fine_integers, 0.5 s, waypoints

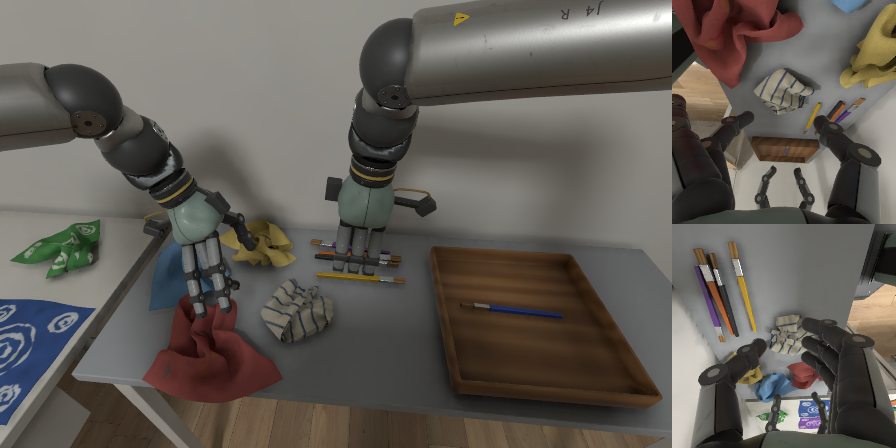R 514 12 167, 0 12 -99, -100 0 0, 40, tips 0 -30 145, 23 28 147, 0 28 146, -23 28 147. L 500 203 139, -1 -42 -91, 100 -1 0, 70, tips 0 45 145, 23 -102 129, 0 -43 147, -23 -103 129. Base. Camera 139 9 551, 75 7 -65, 9 -100 0
51417,1201,16689,-21581,21688,1308,4017,0,-2962,14514,2303,2811,14685,0,2825,14628,-2303,2794,14674,50004,20291,13898,19968,19683,-4390,6960,0,4468,14499,2303,-10218,12907,0,-4262,14664,-2303,-10253,12901,0,0,0

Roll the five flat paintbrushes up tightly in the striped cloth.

52001,2092,11005,-22082,22381,-16,4018,0,-2911,14496,2303,2823,14692,0,2859,14691,-2303,2822,14678,50207,20820,13675,20419,20324,-3534,7065,0,4485,14528,2303,-10248,12867,0,-4299,14666,-2303,-10261,12892,-2,0,1
